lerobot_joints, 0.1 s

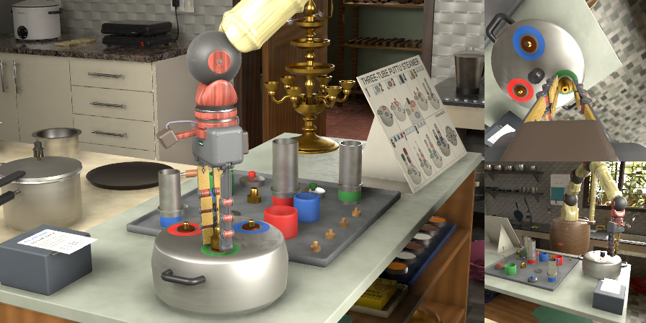R joints -46 35 26 70 1 50 169, 505 500 126, -2 0 -100, -83 55 1, 30. Torso joints 307. Base. Camera -153 1505 571, 50 -82 -26, -85 -52 -1
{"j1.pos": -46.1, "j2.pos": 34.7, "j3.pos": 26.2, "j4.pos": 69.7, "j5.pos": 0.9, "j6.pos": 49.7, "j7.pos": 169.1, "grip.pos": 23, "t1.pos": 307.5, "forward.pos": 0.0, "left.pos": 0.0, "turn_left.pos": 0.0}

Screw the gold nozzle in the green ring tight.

{"j1.pos": -46.2, "j2.pos": 34.6, "j3.pos": 26.2, "j4.pos": 69.8, "j5.pos": 0.2, "j6.pos": 49.7, "j7.pos": 169.3, "grip.pos": 34, "t1.pos": 307.5, "forward.pos": 0.0, "left.pos": 0.0, "turn_left.pos": 0.0}
